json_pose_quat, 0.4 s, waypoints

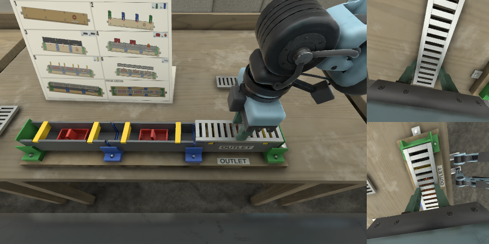R 400 -128 103, 1 0 -100, -100 1 -1, 34. L 396 550 17, 0 0 -100, 0 -100 0, 55. Base. Head 0 56. Camera 205 0 415, 56 0 -83, 0 -100 0
{"right": {"position": [0.400, -0.128, 0.103], "rotation": [0.002, -0.704, 0.710, -0.003], "gripper": 0.034}, "left": {"position": [0.396, 0.550, 0.017], "rotation": [0.001, -1.000, -0.001, 0.000], "gripper": 0.055}, "base": [0.000, 0.000, 0.000], "head": [0.000, 0.978]}

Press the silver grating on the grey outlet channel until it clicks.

{"right": {"position": [0.400, -0.127, 0.087], "rotation": [0.001, -0.704, 0.710, -0.003]}, "left": {"position": [0.396, 0.550, 0.016], "rotation": [0.000, -1.000, -0.001, 0.000], "gripper": 0.045}, "head": [-0.003, 0.978]}
